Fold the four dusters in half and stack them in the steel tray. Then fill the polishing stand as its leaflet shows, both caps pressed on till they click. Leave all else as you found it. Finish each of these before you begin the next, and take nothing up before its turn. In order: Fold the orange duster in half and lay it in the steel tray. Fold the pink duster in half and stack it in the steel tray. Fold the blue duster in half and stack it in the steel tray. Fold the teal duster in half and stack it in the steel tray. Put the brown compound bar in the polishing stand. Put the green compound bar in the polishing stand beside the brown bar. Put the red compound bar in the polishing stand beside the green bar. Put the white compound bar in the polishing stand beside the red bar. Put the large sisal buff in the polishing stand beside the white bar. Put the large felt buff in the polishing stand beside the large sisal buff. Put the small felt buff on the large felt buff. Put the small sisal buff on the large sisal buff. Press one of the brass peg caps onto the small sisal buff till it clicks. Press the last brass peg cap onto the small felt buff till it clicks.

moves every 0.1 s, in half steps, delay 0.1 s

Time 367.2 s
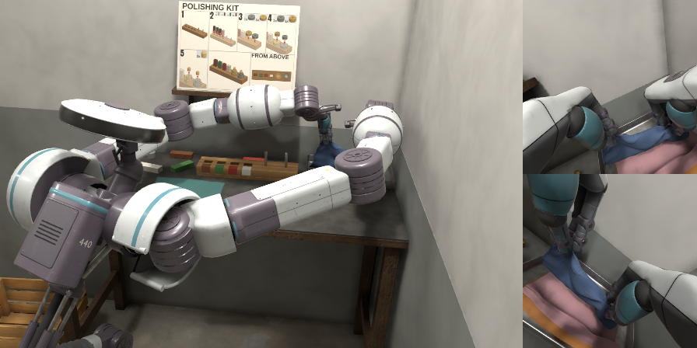C525 R601674665509599506506493600000t520550653i533565656m506558653e567627527 L565659672526595516483520404000t520453655i532437655m505437654e432634641

hold
R503492499501500498500 L500496500
R504486500 L500494500
R508476502504500497500 L498490499
R510470503505500498500 L497488501
R512462499506500496500 L496484500501500503500
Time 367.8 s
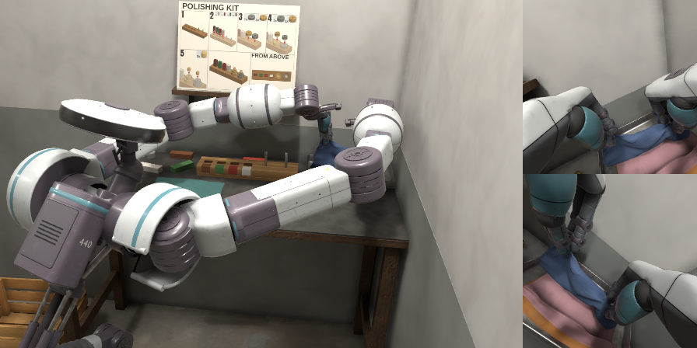C525 R602672665510599507506492600000t520550653i533565656m506558653e567626526 L565658671526595516483520404000t520453655i532437655m505437654e432634641

R510458498506498496500 L496482500
R508456497506498496500 L496480500
R505458498506500496500 L496478500499500502500
R503456499506500496500 L494476499
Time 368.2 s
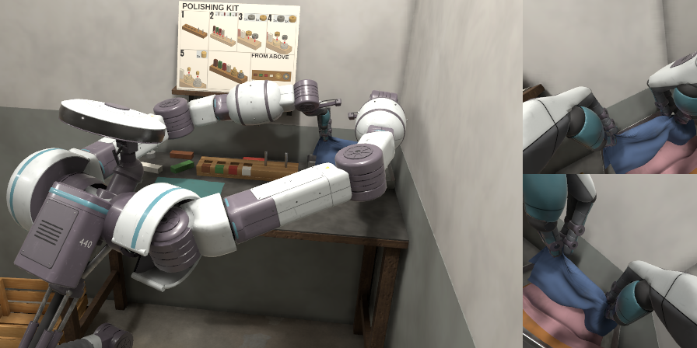C525 R604663665512599512504488599000t520550653i533565656m506558653e567623525 L564654672525595516483521404000t520453655i532437655m505437654e432632641

R499454497505498498500 L494474495501500503500
R497452492504498500500 L491470491503500504500e503476495
R497450487 L492466485502500505500e500468491
R496450482503498499500 L490466479500500504500e499474493
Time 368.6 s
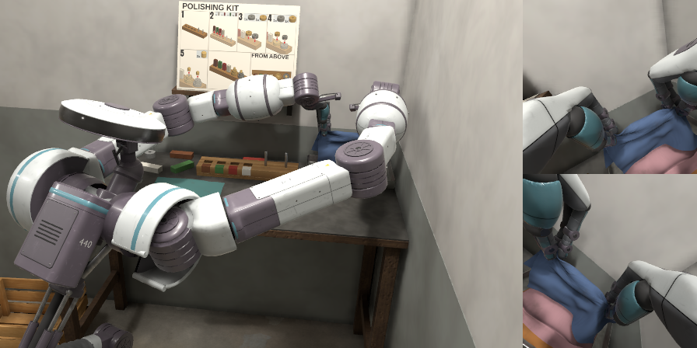C525 R604653664513598516503484599000t520550653i533565656m506558653e566620523 L563649671523596516483521404000t520453655i532437655m505437654e432628640

R493456478503498499500e504492479 L489468474500500504500
R491472478502498501500 L487480473500500504500
R493484478 L489490474500500504500
R491488478 L485494477500500504500
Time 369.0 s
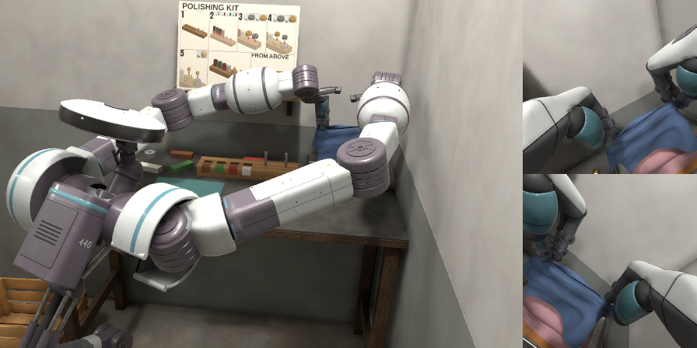C525 R602644660513597518502482598000t520550653i533565656m506558653e567618519 L560643666520597517482520404000t520453655i532437655m505437654e432624639

R487494473499500502500 L482496473498500504500
R484496469498500504500 L480498469498500504500e491492504
R483498467 L480500465497500505500e489492503
R482498466498500504500 L477502466497500505500e491494504
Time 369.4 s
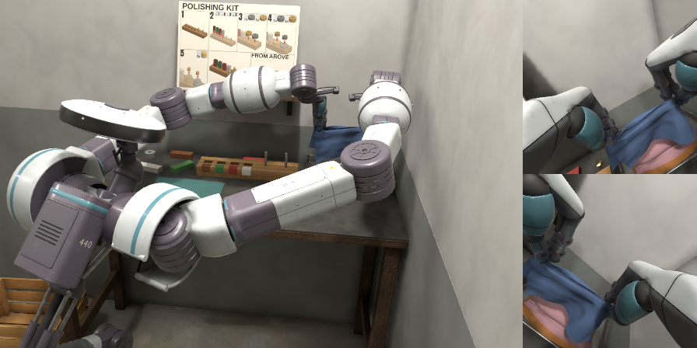C525 R600642655512598517502482598000t520550653i533565656m506558653e568617512 L557642660518597516481520404000t520453655i532437655m505437654e430623640

R478498464498498504500 L478500464497500505500e487492504
R475500460498498504500 L474500462
R474498459498500504500 L474500459497500505500
R475498458498500504500 L474500459497500505500
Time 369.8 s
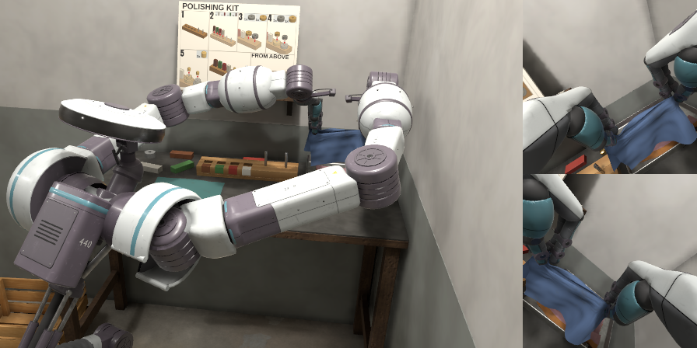C525 R595642647510598517502483599000t520550653i533565656m506559653e570617504 L552642652515598515481518404000t520453655i532437655m505437654e428621641

R474500459495500504500 L473500461497500505500
R472500459 L473500461e488494505
R471500460498498504500 L472500463498500504500
R471500460498498504500 L470500462497500505500
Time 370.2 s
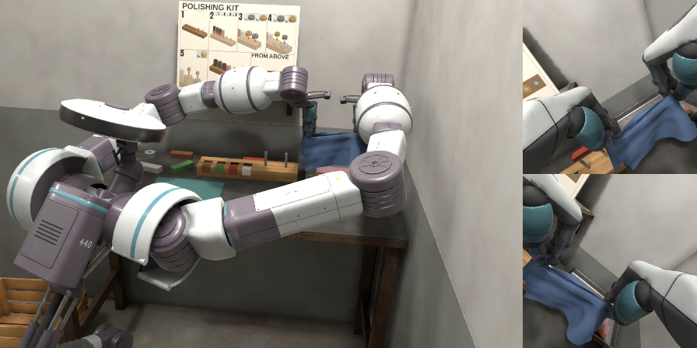C525 R588642638509598515502485599000t520550653i533565656m506559653e570617495 L546642643513598514481516403000t520453655i532437655m505437654e426621642

R473498461498500504500e503502481 L473498461497500505500e481458497
R473500466496500503500e502508470 L474500464497500505500e481458497
R473498466498500504500 L472498467497500505500e484478501
R472502467495500504500 L471502469495500504500e484478501
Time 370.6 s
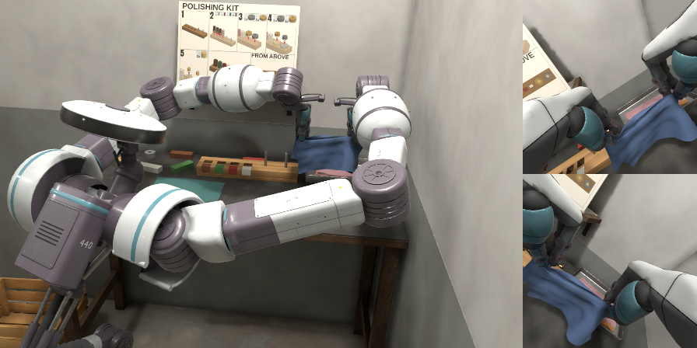C525 R582642630507599514502486599000t520550653i533565656m506559653e571619487 L539642635510599513480515403000t520453655i532437655m505437654e422616642

R474506468495500504500 L470506471495500504500e481466497
R471506469495500504500 L470506471497500505500e482476500
R471506469t504521492 L471506469497500505500e491488500
R470510471496500503500 L470508471497498505500e492496503
